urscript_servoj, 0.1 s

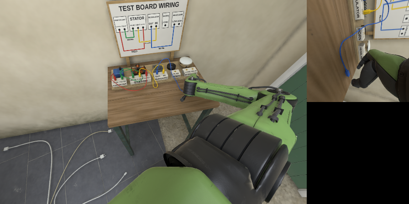R joints -25 68 108 -77 39, 350 -597 48, -28 -71 -64, 93 -37 0, 23, tips 15 20 124, 15 73 125, 7 44 75, -10 40 66. Torso joints 637. Base. Camera 107 -46 613, 46 -37 -81, -63 -78 0
servoj([-0.4395, 1.1856, 1.8897, -1.3452, 0.6860])
rq_move(193)
set_thumb([0.015, 0.020, 0.124])
set_index([0.015, 0.073, 0.125])
set_middle([0.007, 0.044, 0.075])
set_ring([-0.010, 0.040, 0.066])
set_torso([0.637])
set_base([0.000, 0.000, 0.0000])

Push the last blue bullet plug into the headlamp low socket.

servoj([-0.4224, 1.1690, 1.8816, -1.3421, 0.6642])
set_ring([-0.010, 0.041, 0.065])
set_base([0.000, 0.000, -0.0002])
